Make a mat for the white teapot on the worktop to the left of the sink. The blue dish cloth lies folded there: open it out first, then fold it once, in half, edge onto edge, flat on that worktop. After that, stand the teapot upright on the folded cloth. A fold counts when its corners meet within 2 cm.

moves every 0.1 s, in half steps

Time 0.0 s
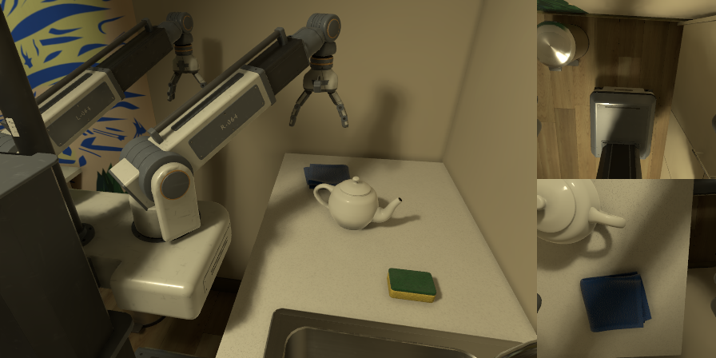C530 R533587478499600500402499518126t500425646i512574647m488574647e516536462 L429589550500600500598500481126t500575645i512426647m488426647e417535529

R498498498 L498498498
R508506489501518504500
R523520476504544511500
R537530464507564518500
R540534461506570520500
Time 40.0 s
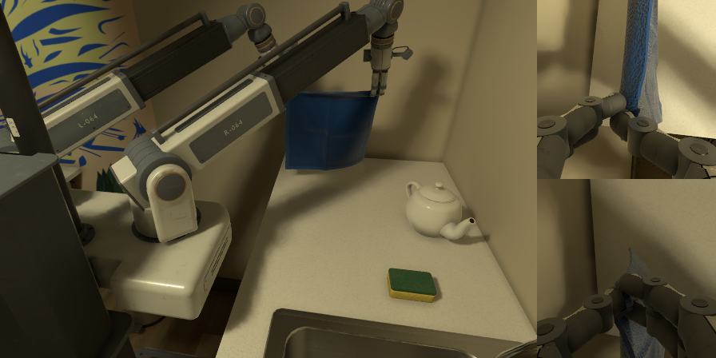C530 R580575506511595530486531406000t500492646i512503646m488505648e554525474 L517575518547587518485527405000t500497641i512491648m488471647e468529494

hold
hold
hold
hold
hold
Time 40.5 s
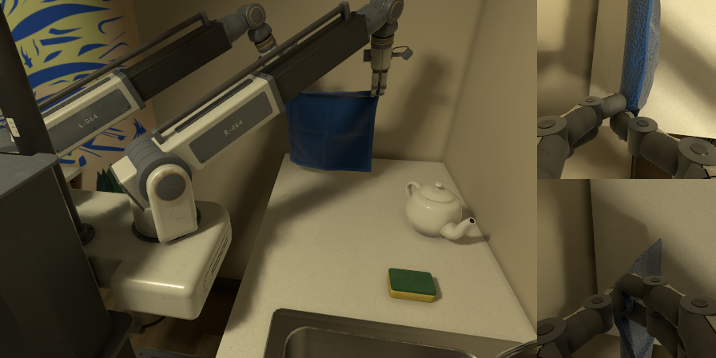C530 R580575506511595530486531406000t500492646i512503646m488505648e554525474 L517575518547587518485527405000t500497641i512491648m488471647e468529494

hold
hold
hold
hold
hold
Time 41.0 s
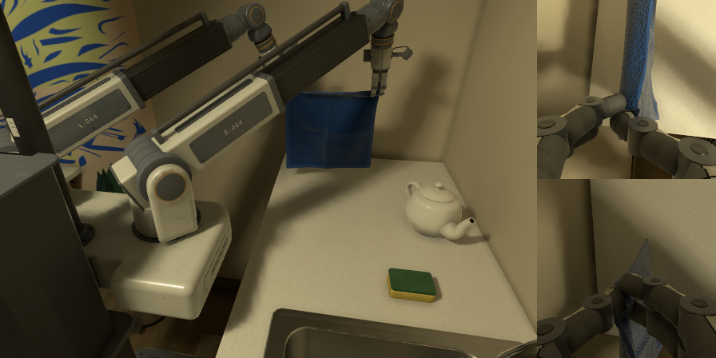C530 R580575506511595530486531406000t500492646i512503646m488505648e554525474 L517575518547587518485527405000t500497641i512491648m488471647e468529494

hold
hold
hold
hold
hold
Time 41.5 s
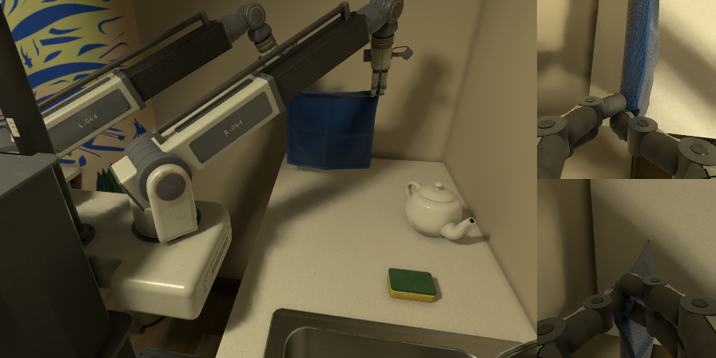C530 R580575506511595530486531406000t500492646i512503646m488505648e554525474 L517575518547587518485527405000t500497641i512491648m488471647e468529494

hold
hold
hold
hold
hold
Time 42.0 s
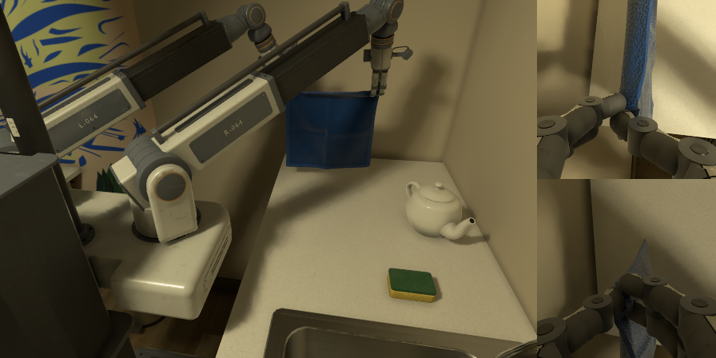C530 R580575506511595530486531406000t500492646i512503646m488505648e554525474 L517575518547587518485527405000t500497641i512491648m488471647e468529494

hold
hold
hold
hold
hold
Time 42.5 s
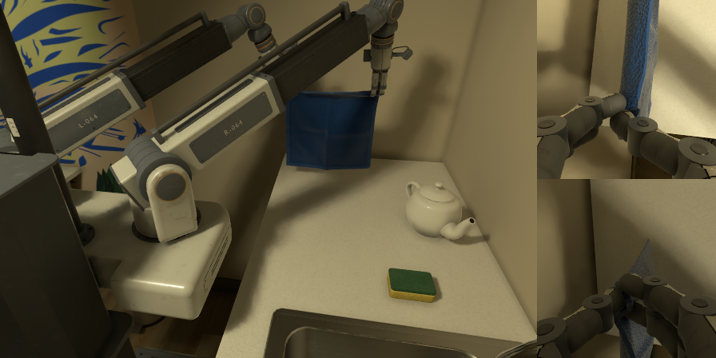C530 R580575506511595530486531406000t500492646i512503646m488505648e554525474 L517575518547587518485527405000t500497641i512491648m488471647e468529494

hold
hold
R493532472493500507500 L493530474488500510500
R490564447487500516500 L490564447476500520500
R488580426482500521500 L487578428475502524500
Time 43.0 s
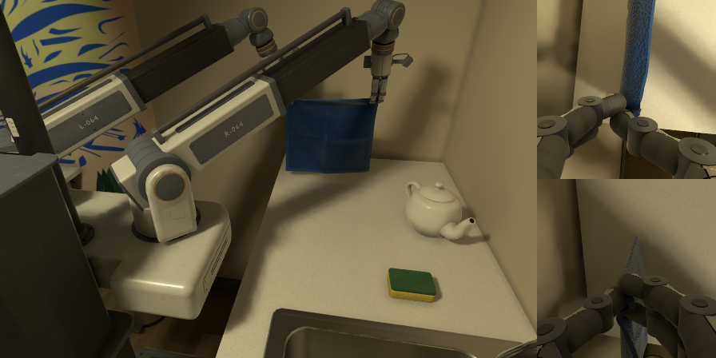C530 R579581501506596526485526405000t500492646i512503646m488505648e556530472 L516581513541591511483519403000t500497641i512492648m488471647e470533493

R486574422479500523500 L486572422479502523500
R483568417479500524500 L483568417484500521500
R483566417479502523500 L484568415488500522500
R485568418482502519500 L484568415490500519500
R485570418487500516500 L485568418493500513500
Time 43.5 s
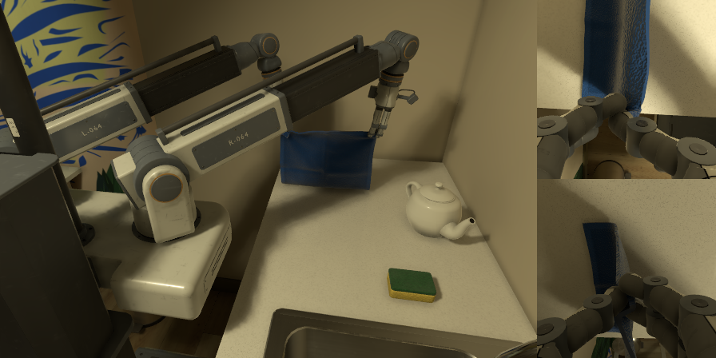C530 R575600480487599509481507402000t500492646i512503646m488505648e562545463 L512600492523597498481503402000t500496641i512492648m488471647e476546482

R485570418491500513500 L485570420
R483570419495500507500 L485572420498500502500
R483570419495500505500 L483572419
R483568421 L483568419
R484566422 L484566422
